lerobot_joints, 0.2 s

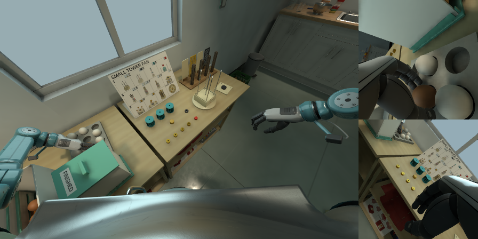R joints 2 104 -26 119 129 -31 -63, 341 -353 253, 3 2 -100, 51 86 3, 25, tips 15 27 125, 21 67 125, 5 67 125. L joints 29 45 -11 35 88 -87 -149, 399 493 46, 35 -7 -93, 20 98 0, 52, tips 15 -13 125, 21 -80 126, 4 -80 125. Torso joints 409. Base. Head -3 55. Camera 110 -4 674, 57 -3 -82, -5 -100 0
{"right_j1.pos": 1.7, "right_j2.pos": 103.8, "right_j3.pos": -26.0, "right_j4.pos": 119.4, "right_j5.pos": 129.1, "right_j6.pos": -31.2, "right_j7.pos": -62.8, "right_grip.pos": 26, "right_thumb_x.pos": 14.7, "right_thumb_y.pos": 26.6, "right_thumb_z.pos": 124.7, "right_index_x.pos": 20.9, "right_index_y.pos": 66.6, "right_index_z.pos": 125.3, "right_middle_x.pos": 4.5, "right_middle_y.pos": 67.3, "right_middle_z.pos": 124.9, "left_j1.pos": 29.3, "left_j2.pos": 45.1, "left_j3.pos": -10.6, "left_j4.pos": 34.8, "left_j5.pos": 88.1, "left_j6.pos": -86.9, "left_j7.pos": -149.4, "left_grip.pos": 54, "left_thumb_x.pos": 14.6, "left_thumb_y.pos": -13.2, "left_thumb_z.pos": 124.6, "left_index_x.pos": 20.8, "left_index_y.pos": -80.1, "left_index_z.pos": 125.5, "left_middle_x.pos": 3.9, "left_middle_y.pos": -80.1, "left_middle_z.pos": 125.3, "t1.pos": 408.6, "forward.pos": 0.0, "left.pos": 0.0, "turn_left.pos": 0.0, "pan.pos": -3.1, "tilt.pos": 54.9}

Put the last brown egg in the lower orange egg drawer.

{"right_j1.pos": 1.6, "right_j2.pos": 103.8, "right_j3.pos": -26.0, "right_j4.pos": 119.3, "right_j5.pos": 129.1, "right_j6.pos": -31.2, "right_j7.pos": -62.8, "right_grip.pos": 27, "right_thumb_x.pos": 14.8, "right_thumb_y.pos": 26.4, "right_thumb_z.pos": 123.9, "right_index_x.pos": 20.8, "right_index_y.pos": 66.7, "right_index_z.pos": 125.2, "right_middle_x.pos": 4.6, "right_middle_y.pos": 67.3, "right_middle_z.pos": 124.9, "left_j1.pos": 29.3, "left_j2.pos": 45.2, "left_j3.pos": -10.6, "left_j4.pos": 35.1, "left_j5.pos": 88.1, "left_j6.pos": -86.8, "left_j7.pos": -149.2, "left_grip.pos": 46, "left_thumb_x.pos": 14.6, "left_thumb_y.pos": -18.2, "left_thumb_z.pos": 124.6, "left_index_x.pos": 20.8, "left_index_y.pos": -76.1, "left_index_z.pos": 125.5, "left_middle_x.pos": 3.9, "left_middle_y.pos": -76.1, "left_middle_z.pos": 125.3, "t1.pos": 408.7, "forward.pos": 0.0, "left.pos": 0.0, "turn_left.pos": 0.0, "pan.pos": -3.1, "tilt.pos": 54.9}
